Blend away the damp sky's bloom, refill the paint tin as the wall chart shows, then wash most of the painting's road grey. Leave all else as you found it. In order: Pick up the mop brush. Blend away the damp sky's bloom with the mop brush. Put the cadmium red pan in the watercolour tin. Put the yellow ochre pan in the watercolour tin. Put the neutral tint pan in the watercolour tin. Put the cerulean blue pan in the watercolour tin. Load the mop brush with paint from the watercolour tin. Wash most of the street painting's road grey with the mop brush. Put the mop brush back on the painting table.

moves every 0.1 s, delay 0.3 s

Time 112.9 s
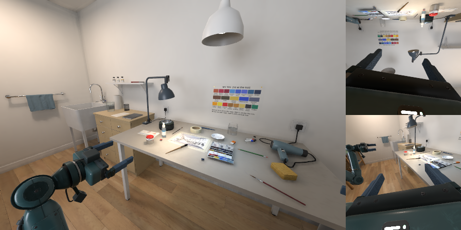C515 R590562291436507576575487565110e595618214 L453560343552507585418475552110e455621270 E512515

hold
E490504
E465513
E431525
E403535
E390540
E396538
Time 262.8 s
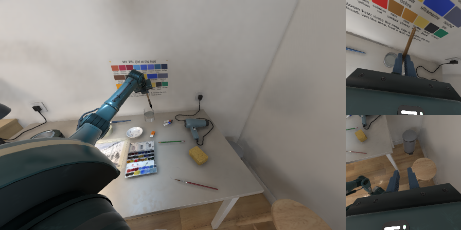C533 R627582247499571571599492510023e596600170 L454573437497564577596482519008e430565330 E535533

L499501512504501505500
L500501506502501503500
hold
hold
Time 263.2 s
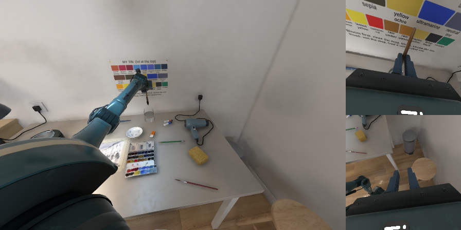C533 R627582247499571571599492510023e596600170 L450574449489555583599497516008e438562333 E535533

hold
L501507500
L502515500
L501527499
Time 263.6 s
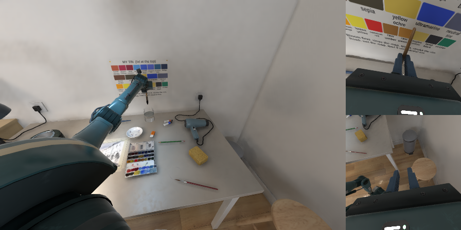C533 R627582247499571571599492510023e596600170 L450574451488553584599500515008e440562334 E535533

L501536497
L500541496
L501541497
L502535498
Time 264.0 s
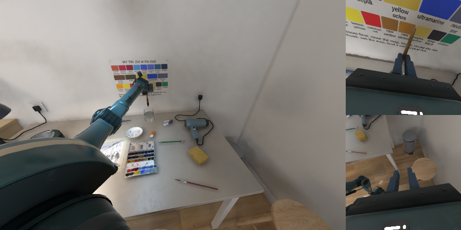C533 R627582247499571571599492510023e596600170 L450580451488553584599500515008e440565333 E535533

L503526498
L502514499
hold
L497500499
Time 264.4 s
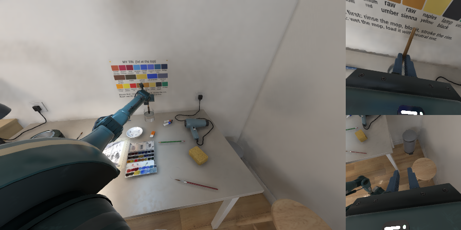C533 R627582247499571571599492510023e596600170 L451597449488553584599500514008e440571330 E535533

L492500498
L495500499
L503499501
hold
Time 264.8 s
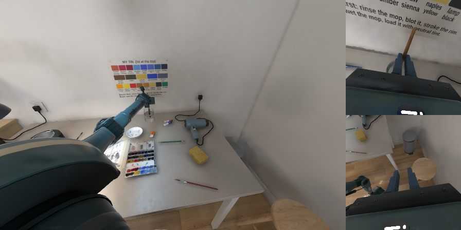C533 R627582247499571571599492510023e596600170 L451601449488553584599499515008e440573330 E535533

L502500500
hold
hold
L500493501
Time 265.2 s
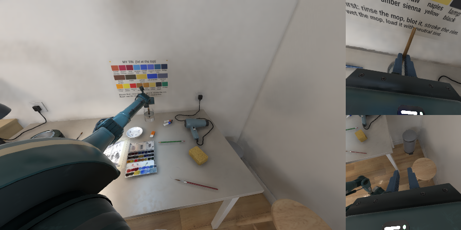C533 R627582247499571571599492510023e596600170 L450601449488553584599500515008e440573330 E535533

L500484501
L499471502
L499461503
L499454504
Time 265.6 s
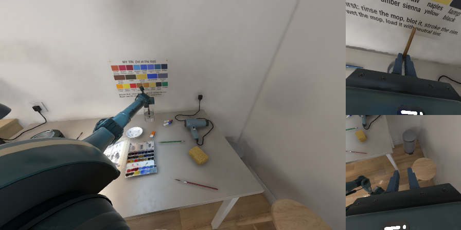C533 R627582247499571571599492510023e596600170 L451600449488553584599500514008e440572330 E535533

L500456502
L500467497499499499500
L500479490498498498500e490493500
L500490478496497496500
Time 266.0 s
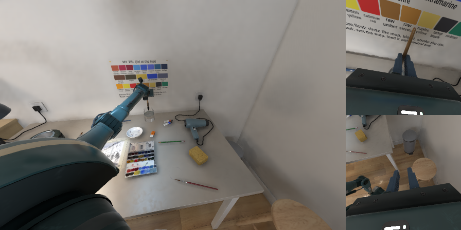C533 R627582247499571571599492510023e596600170 L450584450488553584599500515008e440567332 E535533

L500497467494496493500
L500504459492495492500
L500510456491494492500
L500517456491494491500
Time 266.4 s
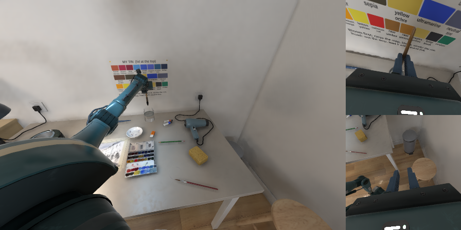C533 R627581247499571571599492510023e596600170 L450574445487556582598497517008e435564332 E535533

L500522456491494491500
L500524456491494491500
L500525455491494491500e472502480
L500525455491495492500
